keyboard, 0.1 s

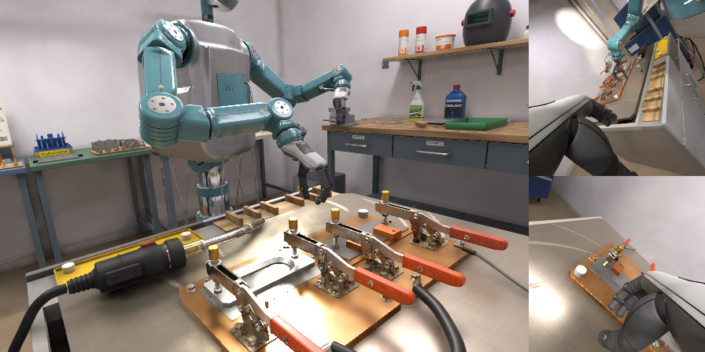R 105 248 758, 1 100 0, 61 -1 -79, 31, tips 16 24 124, 24 70 125, 6 70 125. L 286 116 1280, -3 98 -18, 16 18 97, 96, tips 15 12 123, 21 -106 124, 4 -106 125. Base. Camera 1119, -1 24 97, 100 6 0

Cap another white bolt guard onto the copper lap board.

R> a23
